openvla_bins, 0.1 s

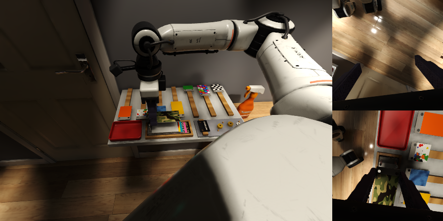R -46 18 485, 0 70 72, -7 -72 70, 55. L -404 132 159, 0 70 72, -76 47 -45, 128. Base. Head -40 46. Camera 461, 0 -70 -72

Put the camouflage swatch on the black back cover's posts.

125 130 129 128 128 128 89 128 128 128 128 128 128 255 128 128 128 128 128
